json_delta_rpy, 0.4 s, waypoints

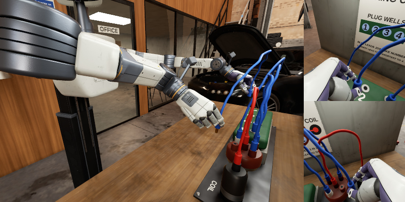R 626 -124 1003, 55 39 -74, 58 -82 0, 3, tips 16 35 124, 16 60 125, 7 45 63, -10 43 56, -22 41 51. L 794 257 1018, 26 -62 -74, -92 -39 0, 2, tips 17 -35 123, 17 -58 125, 6 -45 63, -10 -43 56, -22 -42 51. Base. Camera 582 -568 1202, -34 89 -30, 94 35 -3

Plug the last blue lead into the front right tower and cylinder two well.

{"right": {"position": {"x": 55.7, "y": 14.8, "z": -26.3}, "rotation": {"roll": 2.0, "pitch": -2.2, "yaw": -1.0}, "grip": 0.00, "thumb": {"thumb_x": 3.0, "thumb_y": 26.6, "thumb_z": -11.3}, "index": {"index_x": 4.5, "index_y": -26.1, "index_z": -12.1}, "middle": {"middle_x": 0.0, "middle_y": 0.1, "middle_z": 0.1}, "ring": {"ring_x": -0.1, "ring_y": 0.2, "ring_z": -0.4}, "little": {"little_x": 0.6, "little_y": -0.6, "little_z": 0.0}}, "left": {"position": {"x": 44.4, "y": -44.9, "z": -25.5}, "rotation": {"roll": -2.8, "pitch": -1.5, "yaw": 6.4}, "grip": 0.00, "thumb": {"thumb_x": 4.6, "thumb_y": -26.9, "thumb_z": -12.0}, "index": {"index_x": 3.3, "index_y": 26.2, "index_z": -12.9}, "middle": {"middle_x": 0.0, "middle_y": 0.0, "middle_z": -0.1}, "ring": {"ring_x": -0.1, "ring_y": -0.2, "ring_z": -0.1}, "little": {"little_x": 0.7, "little_y": 0.9, "little_z": 0.7}}, "base": {"forward": 0.0, "left": -0.1, "turn_left": 0.0}}
